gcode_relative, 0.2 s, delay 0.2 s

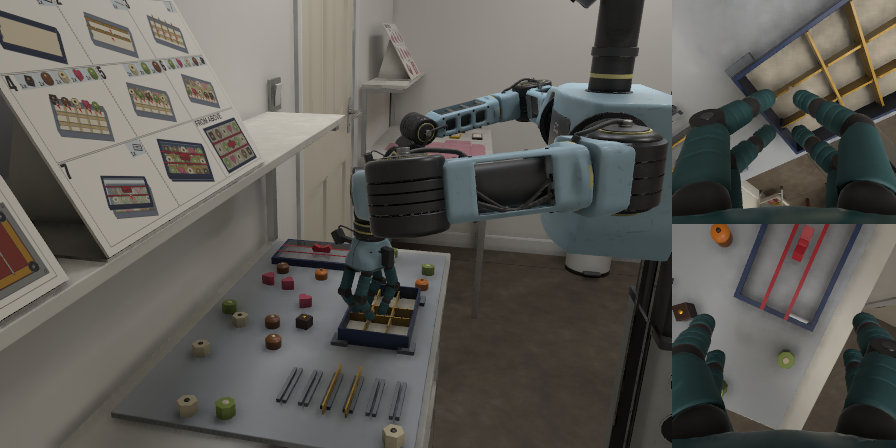R 462 -315 944, 38 18 -91, 42 -91 0, 112, tips 19 -66 131, 19 66 131, -19 66 131, -19 -66 131. L 409 72 894, 0 0 -100, -55 -83 0, 14, tips 18 15 131, 19 -15 131, -19 -15 131, -19 15 131. Base. Camera 250 999 1364, 22 -92 -32, -97 -23 1

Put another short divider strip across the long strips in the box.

T2 G91 G1 X-1.1 Y22.8 Z-0.3 A0.3 B0.0 C-8.4 S13.4
